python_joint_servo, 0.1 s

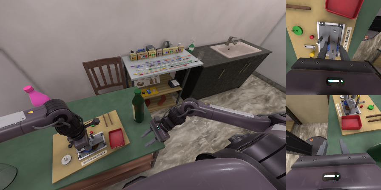R joints -3 69 -25 122 -52 11 28, 320 -131 91, 1 77 -64, 100 -1 0, 40. L joints 92 38 -112 107 -69 -5 73, 428 146 79, 1 0 -100, -100 -9 0, 40. Torso joints 712. Base. Camera 128 -33 672, 62 -27 -73, -40 -92 0
right.servo_j([-0.045, 1.205, -0.439, 2.133, -0.910, 0.194, 0.489])
right.gripper.move(0.040)
left.servo_j([1.611, 0.656, -1.959, 1.870, -1.207, -0.081, 1.280])
left.gripper.move(0.040)
torso.move(0.712)
base.move(0.000, 0.000, 0.000)

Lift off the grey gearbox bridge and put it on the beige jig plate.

left.servo_j([1.591, 0.654, -1.967, 1.852, -1.190, -0.095, 1.265])
